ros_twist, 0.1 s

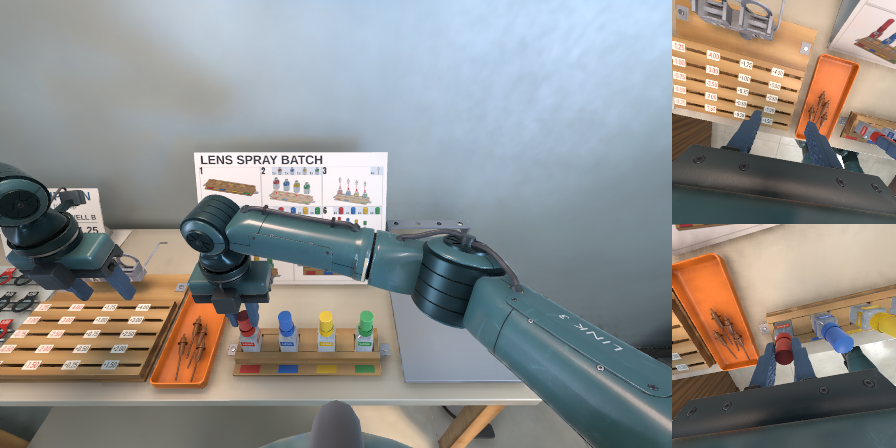R 402 158 907, -2 0 -100, 1 -100 0, 22. L 415 378 963, 11 1 -99, 2 -100 -1, 60. Base. Head 0 40. Camera 114 0 1362, 76 0 -64, 0 -100 0

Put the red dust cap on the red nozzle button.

right_twist: {linear: {x: 0.000, y: 0.000, z: -0.012}, angular: {x: 0.00, y: 0.00, z: 0.00}}
right_gripper: {position: 0.013}
left_twist: {linear: {x: 0.000, y: 0.000, z: 0.000}, angular: {x: 0.00, y: 0.00, z: 0.00}}
left_gripper: {position: 0.060}
cmd_vel: {linear: {x: 0.000, y: 0.000}, angular: {z: 0.00}}
head: {pan: 0.00, tilt: 0.00}
